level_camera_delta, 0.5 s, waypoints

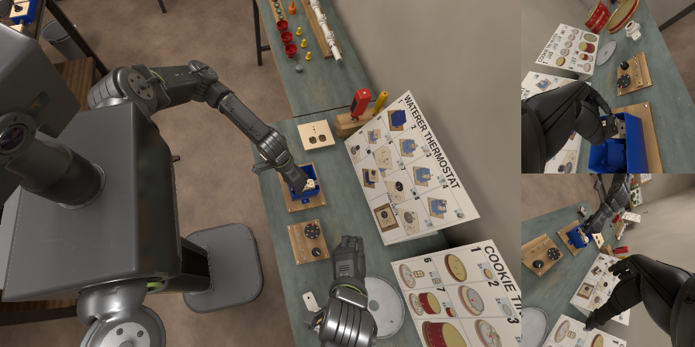R 169 639 50, 50 87 6, -12 0 99, 81, tips 13 -10 103, 18 89 104, 3 90 105, -11 90 102, -24 88 86. L 66 838 309, 9 99 8, -67 0 74, 0, tips 15 -29 90, 16 -46 92, 5 -38 53, -8 -34 49, -17 -32 48. Base. Camera 953, -5 92 40, 100 6 0

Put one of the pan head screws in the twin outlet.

R500500500500500500500t500500500i500500500m500500500r500500500l500500500 L498513516500500500500t500495498i501505498r500500499l501500500 B500500500
